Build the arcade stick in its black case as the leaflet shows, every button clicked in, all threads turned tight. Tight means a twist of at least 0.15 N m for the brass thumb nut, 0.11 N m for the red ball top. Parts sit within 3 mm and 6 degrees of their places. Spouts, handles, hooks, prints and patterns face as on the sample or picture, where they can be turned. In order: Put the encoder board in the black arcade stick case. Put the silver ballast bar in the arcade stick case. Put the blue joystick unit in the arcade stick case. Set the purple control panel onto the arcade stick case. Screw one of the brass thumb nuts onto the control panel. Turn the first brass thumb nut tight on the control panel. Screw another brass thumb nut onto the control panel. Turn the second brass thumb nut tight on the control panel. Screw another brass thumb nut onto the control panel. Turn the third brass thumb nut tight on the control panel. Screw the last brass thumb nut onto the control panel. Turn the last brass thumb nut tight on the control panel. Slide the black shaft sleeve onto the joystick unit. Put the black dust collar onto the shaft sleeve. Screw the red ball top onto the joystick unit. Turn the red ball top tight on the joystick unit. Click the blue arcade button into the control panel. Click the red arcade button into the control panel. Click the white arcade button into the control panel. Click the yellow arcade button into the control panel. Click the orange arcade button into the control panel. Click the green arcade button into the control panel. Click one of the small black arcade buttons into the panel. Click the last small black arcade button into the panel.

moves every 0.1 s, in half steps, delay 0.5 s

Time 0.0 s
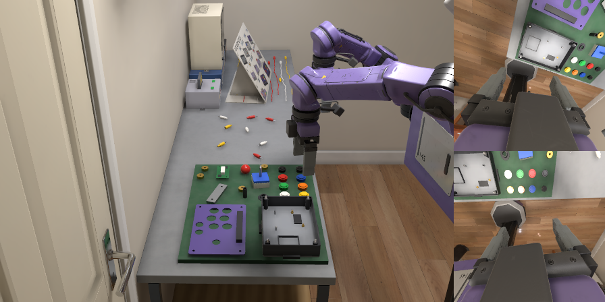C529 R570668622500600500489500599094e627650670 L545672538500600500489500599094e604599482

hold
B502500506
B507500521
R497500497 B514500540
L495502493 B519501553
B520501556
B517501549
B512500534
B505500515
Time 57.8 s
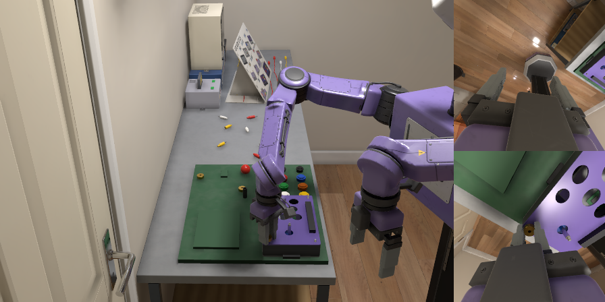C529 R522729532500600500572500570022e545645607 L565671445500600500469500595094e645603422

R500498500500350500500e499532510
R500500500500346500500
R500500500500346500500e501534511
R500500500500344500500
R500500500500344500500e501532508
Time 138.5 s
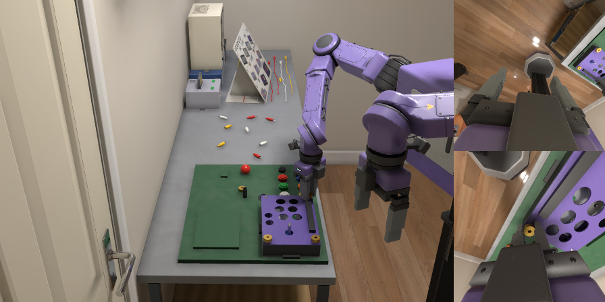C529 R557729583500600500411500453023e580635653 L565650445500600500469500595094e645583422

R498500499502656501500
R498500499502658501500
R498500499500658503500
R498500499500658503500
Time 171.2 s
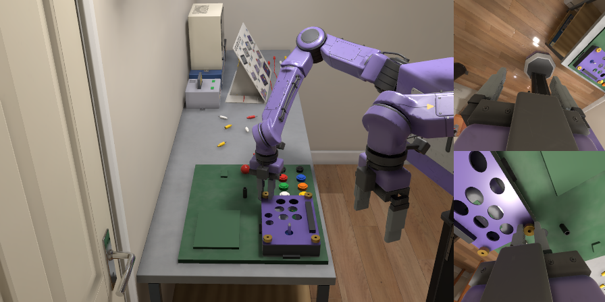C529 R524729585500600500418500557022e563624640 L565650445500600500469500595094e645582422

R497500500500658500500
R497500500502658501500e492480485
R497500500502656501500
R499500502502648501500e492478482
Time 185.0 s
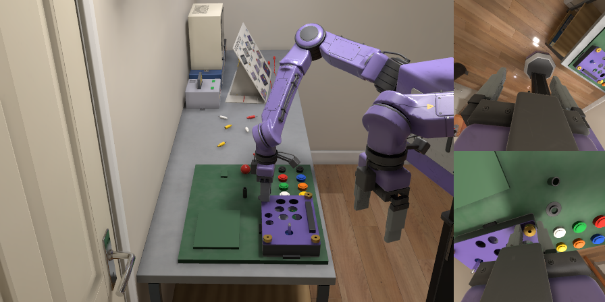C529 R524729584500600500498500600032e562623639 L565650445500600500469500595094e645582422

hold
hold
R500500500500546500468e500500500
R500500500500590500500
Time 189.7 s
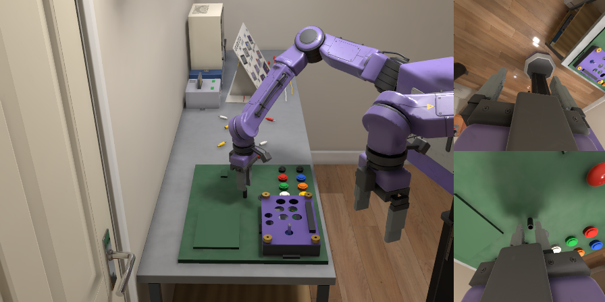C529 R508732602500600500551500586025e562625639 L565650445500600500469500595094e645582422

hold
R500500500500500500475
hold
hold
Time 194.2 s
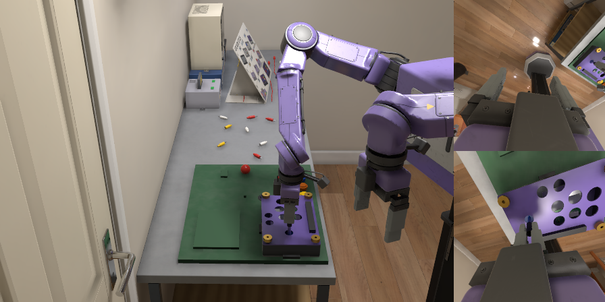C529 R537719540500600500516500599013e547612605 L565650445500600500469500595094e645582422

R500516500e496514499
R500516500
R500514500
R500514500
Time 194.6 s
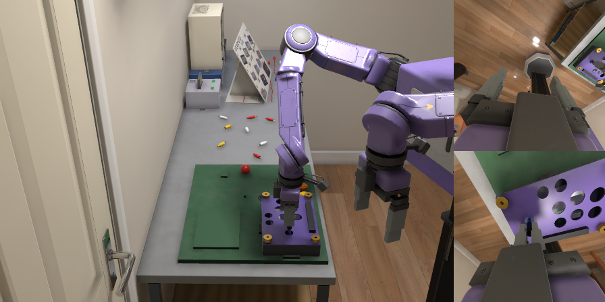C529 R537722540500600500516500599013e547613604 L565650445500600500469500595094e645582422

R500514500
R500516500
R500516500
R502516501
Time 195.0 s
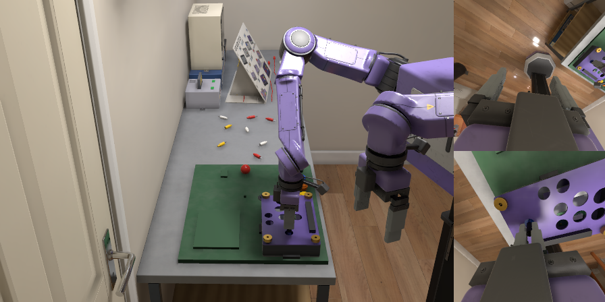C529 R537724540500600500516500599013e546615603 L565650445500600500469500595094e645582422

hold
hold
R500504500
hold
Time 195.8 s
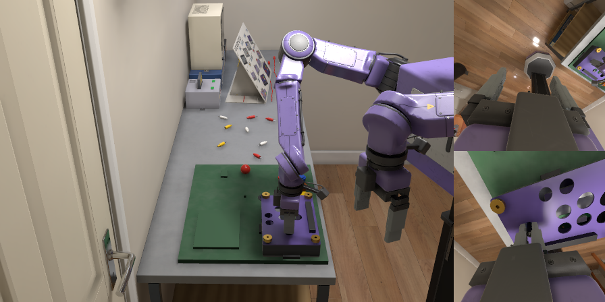C529 R537728540500600500516500599013e545616602 L565650445500600500469500595094e645582422

R499464502
R499450507e513472527
R497446519500498500500e517474538
R488450551500496500500e525480566
R480460588500494500500e537488595
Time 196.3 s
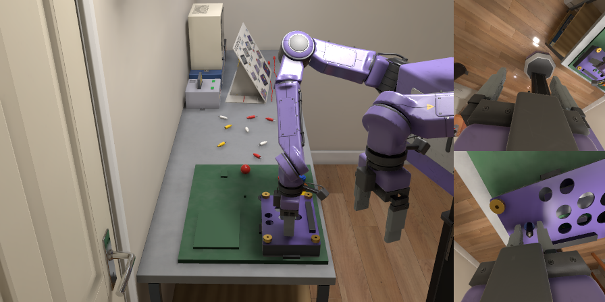C529 R537727540500600500516500599032e545616602 L565650445500600500469500595094e645582422

R471472623500492500500e550502622
R469484647500492500500e566516638
R465498660500490500500e577532640
R464510664501490498500e585546634
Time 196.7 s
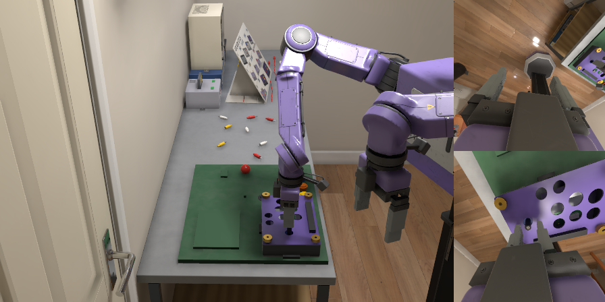C529 R537719543500600500515500599032e548612608 L565650444500600500469500595094e645582422

R466528663503490500500e585558615
R468544657503492500500e581568596
R471568641503492500500e563566570
R475586621501492498500
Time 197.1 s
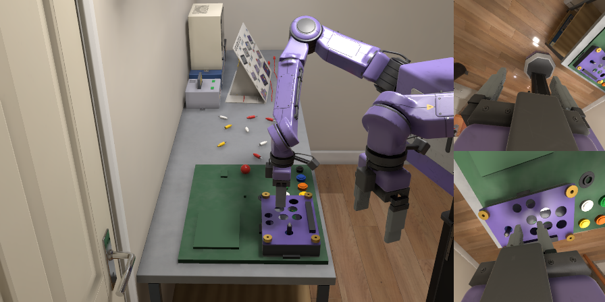C529 R531716565499600499511501599032e558613629 L565650445500600500469500595094e645582422

R483590588
R490580555503496500500
R495556527
R497534510
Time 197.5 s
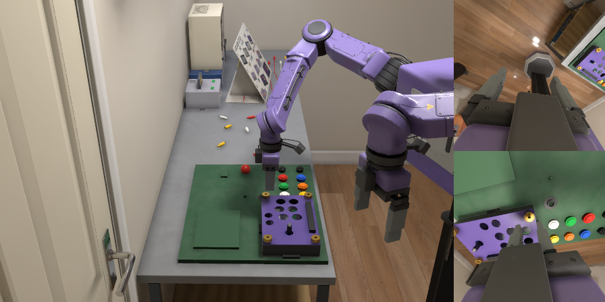C529 R526721589500600499506501600032e571623646 L565650445500600500469500595094e645582422

hold
hold
hold
hold
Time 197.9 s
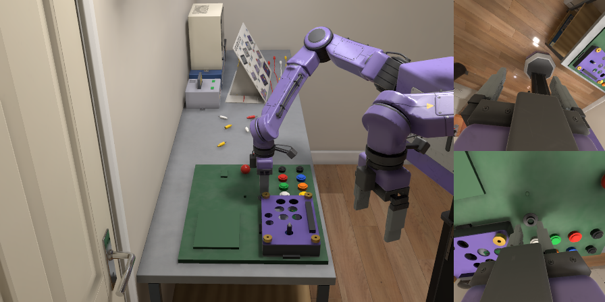C529 R524734601500600500503500600032e570627647 L565650445500600500469500595094e645582422

hold
R501508498
R501518498
R501524498
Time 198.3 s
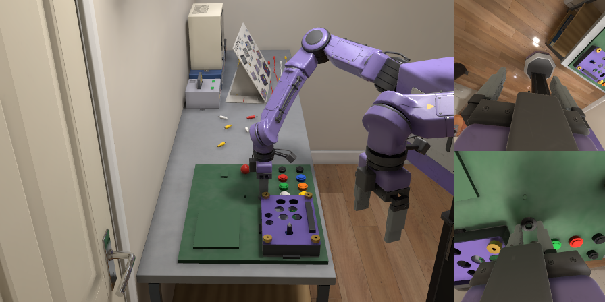C529 R523736601500600500503500600032e569627646 L565650445500600500469500595094e645582422

R501522498
R501514498
hold
R500502500
hold
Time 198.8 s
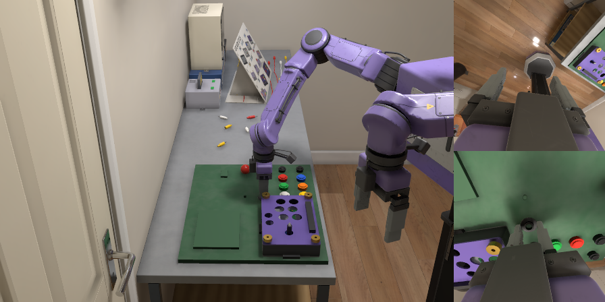C529 R523738601500600501503499600032e568628645 L565650445500600500469500595094e645582422

hold
R500500500500500500468
hold
hold
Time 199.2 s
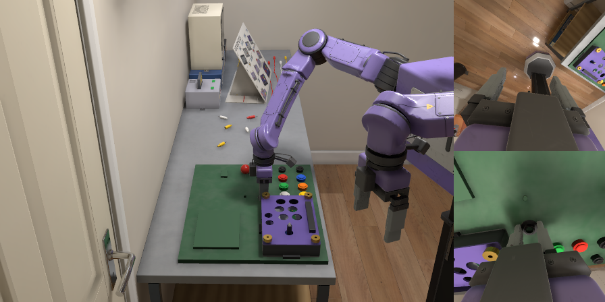C529 R524740601500600500503500600032e567628644 L565650445500600500469500595094e645582422

hold
hold
hold
R500498500
R500482500
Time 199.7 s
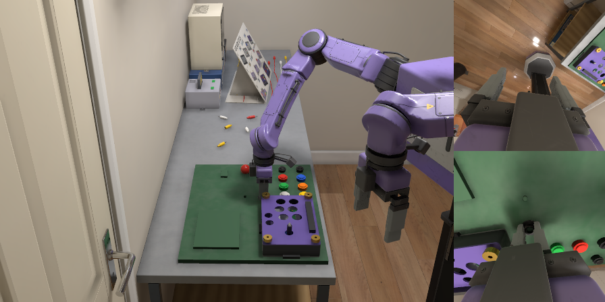C529 R523740601500600500503500600020e567628644 L565650445500600500469500595094e645582422

R501458496
R506424481500498500500e539494531
R511398457500496500500e534488524
R519390419500494500500
R528398384500492500500
R533420357500492500500e441432434
R537444340500490500500e423430405
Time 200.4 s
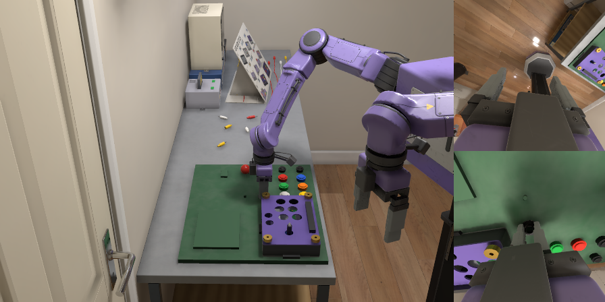C529 R523737600500600500503500600020e570627646 L565650445500600500469500595094e645582422

R541468332498490499500e414442382
R545486328498490499500e414454363
R544504332498490499500e421470356
R542518341498490499500e431490356
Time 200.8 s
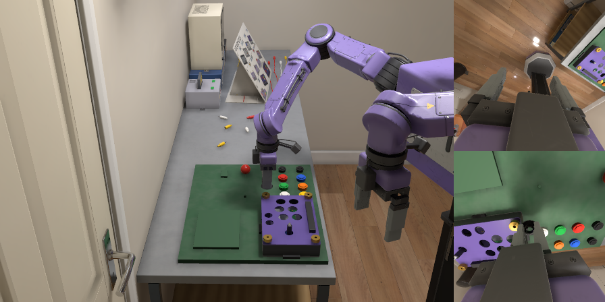C529 R527720587499600500500500600020e568620643 L565650445500600500469500595094e645582422

R533532376
R523540412496494499500
R513536451
R507526477
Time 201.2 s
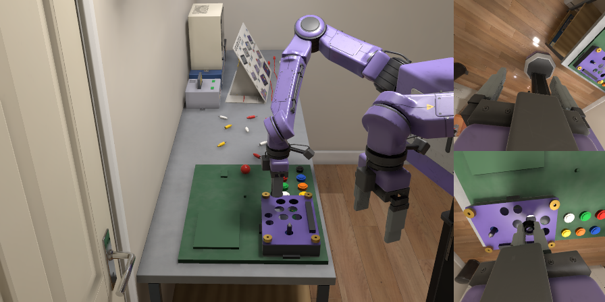C529 R532714561499600501494499600020e554611623 L565650445500600500469500595094e645582422

hold
R501508498
hold
hold
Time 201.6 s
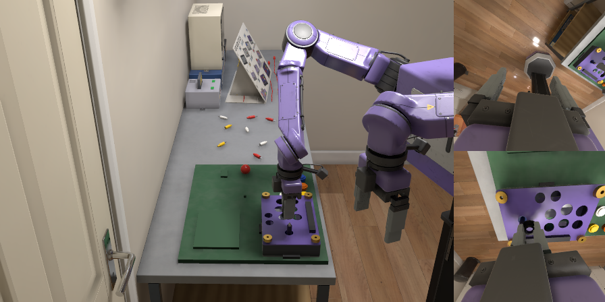C529 R537719542500600501490499600020e547613607 L565650444500600500469500595094e645582422

hold
hold
R500500500503500500500
R498500499513500506500
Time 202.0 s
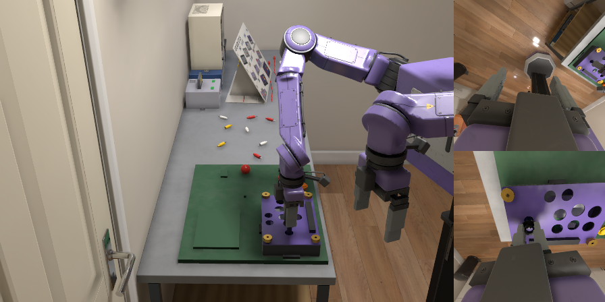C529 R538722541500600500490500599020e547614605 L565650445500600500469500595094e645582422

R500502497525500511500
R498502496535500514500e494480408
R500502494538500514500
R498502496529500512500
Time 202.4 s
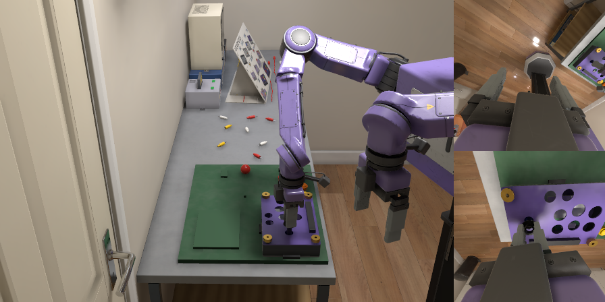C529 R538722541500600500490500599020e547614605 L565650445500600500469500595094e645582422

R500504497
R500506500
R500506503
R499506504
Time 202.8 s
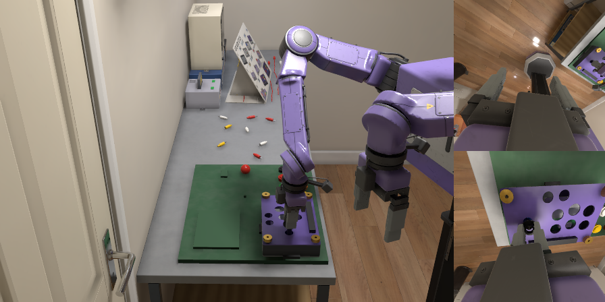C529 R538722540494599516490484598020e546611593 L565650445500600500469500595094e645582422

R499504504
R499504504498500499500
R497502503494500498500
R499502504487500494500
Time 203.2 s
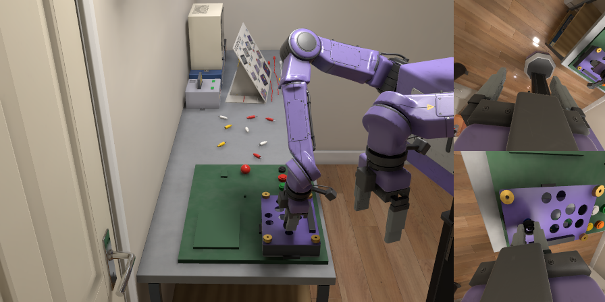C529 R538723540491597523491476597020e546611587 L565650445500600500469500595094e645582422

R500502503478500492500
R500504503472500489500e499520575
R499506502468500488500
R500508500474500491500
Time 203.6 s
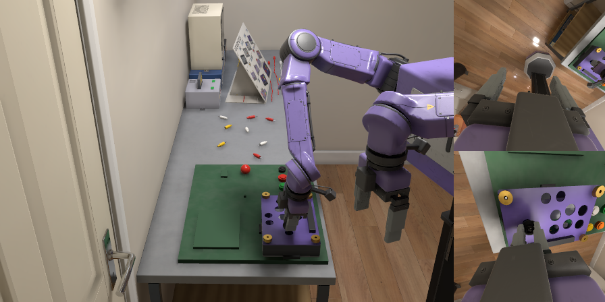C529 R537724540491597522491477597020e546611588 L565650444500600500469500595094e645582422

R500512500482500493500
R501514498490500497500
R500514497494500498500
R500514497
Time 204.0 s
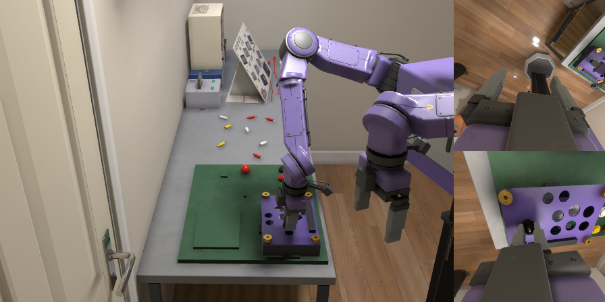C529 R537724541496600509490491599020e546613598 L565650445500600500469500595094e645582422

R500516500
R500516500
R500516500
R500514500
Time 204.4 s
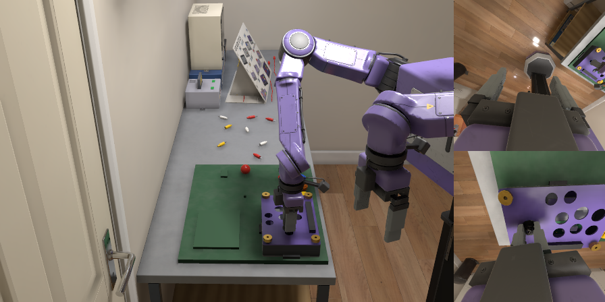C529 R537726540499600500490499599020e546616603 L565650445500600500469500595094e645582422

hold
hold
hold
hold
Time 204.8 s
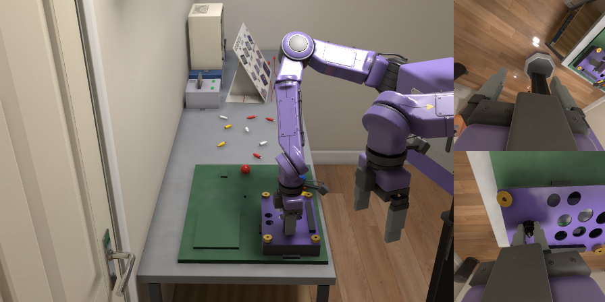C529 R537729540500600500490500599020e545618602 L565650445500600500469500595094e645582422

R502504501500500500525
R502498501
R500482500e504494511
R499460502500498500500
R495442515500484500500
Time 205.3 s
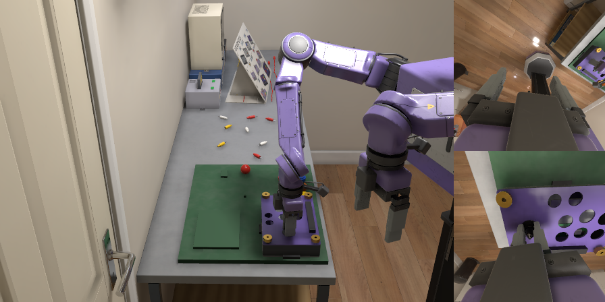C529 R537729540500600500490500599020e545618602 L565650445500600500469500595094e645582422

R493432533500466500500
R481438574500442500500e536488599
R469452613501422498500e551508634
R460470645501412498500
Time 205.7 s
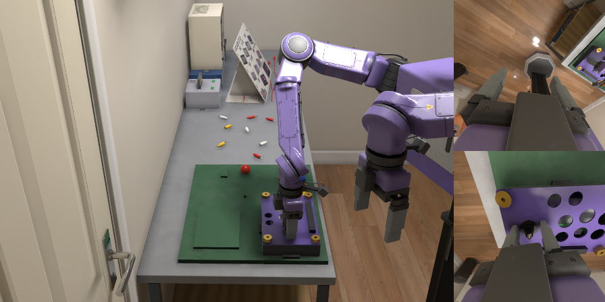C529 R537727540500600500490500599045e545617603 L565650444500600500469500595094e645582422

R457486661501408498500
R457498666501408498500e591554639
R456508668501408498500
R456514668503410500500
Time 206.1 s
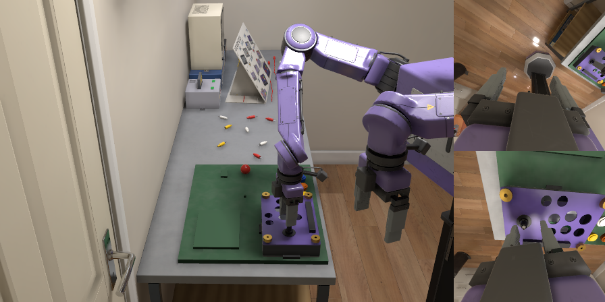C529 R535718547499600500469500595045e551614617 L565650444500600500469500595094e645582422

R456520671503410500500
R456524671503410500500
R456528671503410500500
R456530671503410500500
